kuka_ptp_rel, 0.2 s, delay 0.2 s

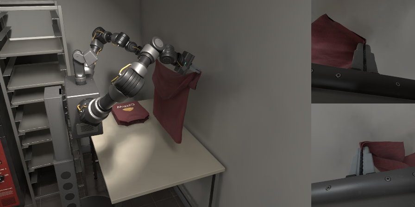R joints 151 44 -111 91 -67 1 45, 628 -356 672, 87 4 -49, -49 -2 -87, 3. L joints 149 33 -115 113 -69 -12 80, 603 242 582, 87 3 -49, 49 2 87, 3. Torso joints 790. Base. Camera -16 -1478 1079, 31 85 -43, 94 -34 1

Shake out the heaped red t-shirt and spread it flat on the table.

R: PTP_REL {A1 -4.40, A2 -2.03, A3 -1.00, A4 -4.63, A5 4.73, A6 -1.50, A7 -2.57}
R: GRIP(0.0)
L: PTP_REL {A1 -4.47, A2 -1.00, A3 -1.25, A4 -5.29, A5 4.43, A6 -3.26, A7 -4.38}
L: GRIP(0.0)
